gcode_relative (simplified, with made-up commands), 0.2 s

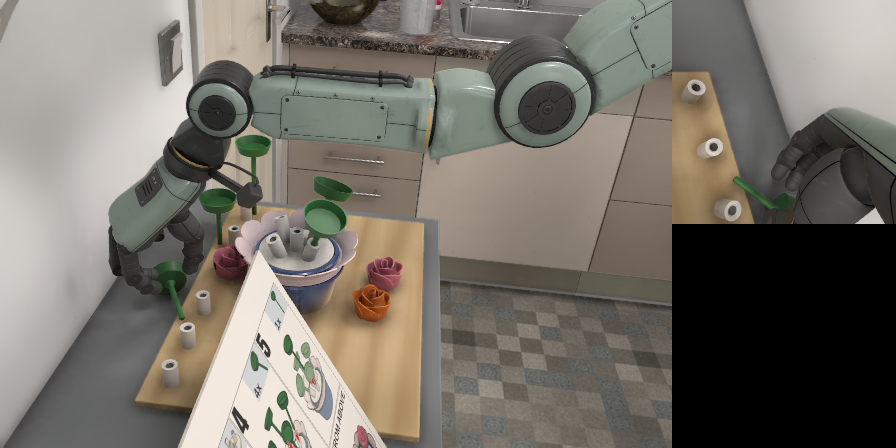R 789 217 69, 2 -34 -94, 72 65 -22, 31, tips 19 31 149, 31 81 150, 8 81 150, -13 49 80. Camera 359 838 603, 27 -81 -52, -94 -34 5

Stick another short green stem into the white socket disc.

G91 G1 X-0.2 Y0.3 Z-0.5 A-0.1 B0.1 C0.0 S28.4
M100 (thumb) -0.1 3.0 0.0
M100 (middle) 0.0 -1.6 0.5
